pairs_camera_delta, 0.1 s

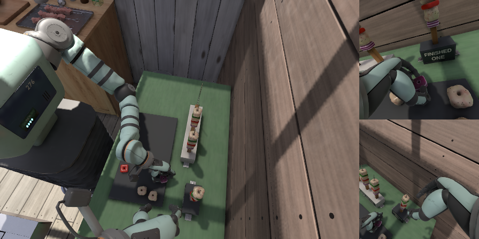R -38 172 335, -6 9 99, 100 2 5, 19, tips 13 17 104, 13 62 105, 5 36 62. L -61 241 690, 6 83 55, -97 18 -17, 13, tips 14 -21 91, 15 -56 91, 5 -37 57. Base. Camera 751, 6 -50 -86

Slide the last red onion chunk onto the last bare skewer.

R: position x=+0 y=+0 z=+0 rotation rx=-0.1 ry=+0.0 rz=+0.0 grip=+1 thumb thumb_x=+0 thumb_y=+0 thumb_z=+0 index index_x=+0 index_y=+0 index_z=+0 middle middle_x=+0 middle_y=+0 middle_z=-1 | L: position x=+2 y=-36 z=-20 rotation rx=-0.1 ry=+1.2 rz=+2.0 grip=-13 thumb thumb_x=+1 thumb_y=-10 thumb_z=-4 index index_x=+1 index_y=+11 index_z=-5 middle middle_x=+0 middle_y=+0 middle_z=-2 | base forward=+0 left=+0 turn_left=+0.0
